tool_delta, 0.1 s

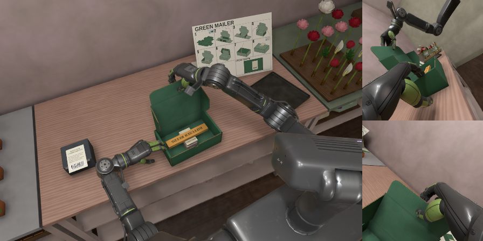R -60 700 701, -36 91 22, -61 -41 68, 21, tips 15 30 125, 24 65 125, 6 65 125, -10 40 66, -21 39 59. L -152 921 519, 54 76 36, -65 65 -41, 65, tips 15 -7 125, 23 -87 125, 6 -87 125, -10 -40 66, -22 -39 59. Base. Camera 1806, -5 80 60, 100 6 0

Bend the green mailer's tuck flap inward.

R501495501490500498492t500505500i500495500m500496500r499500500l499500500 L501509510495501498485t500500500i501500500m499526495r500501500l500500500 B500500500
